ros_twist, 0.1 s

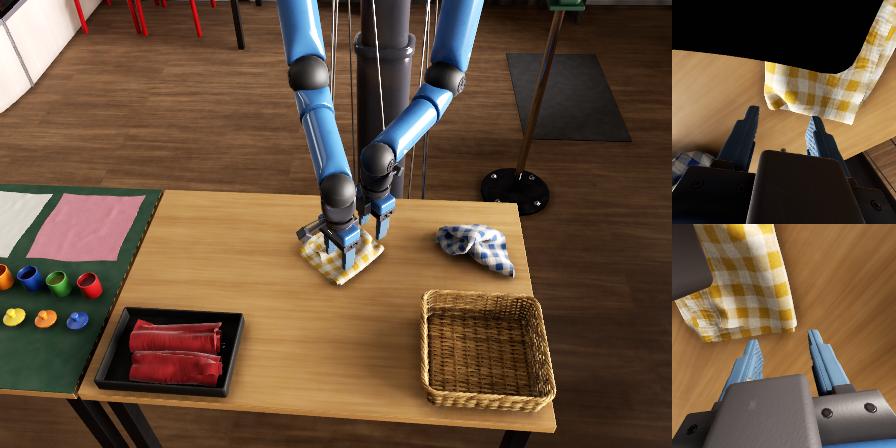R 546 -23 99, -5 -2 -100, 65 76 -5, 51. L 438 41 98, -3 -4 -100, -65 -76 5, 53. Base. Camera 1449 165 1156, -68 -15 -72, -18 98 -3

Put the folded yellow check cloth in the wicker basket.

right_twist: {linear: {x: -0.004, y: 0.000, z: -0.047}, angular: {x: 0.00, y: 0.00, z: 0.00}}
right_gripper: {position: 0.051}
left_twist: {linear: {x: 0.001, y: 0.000, z: -0.046}, angular: {x: 0.00, y: 0.00, z: 0.00}}
left_gripper: {position: 0.053}
cmd_vel: {linear: {x: 0.000, y: 0.000}, angular: {z: 0.00}}
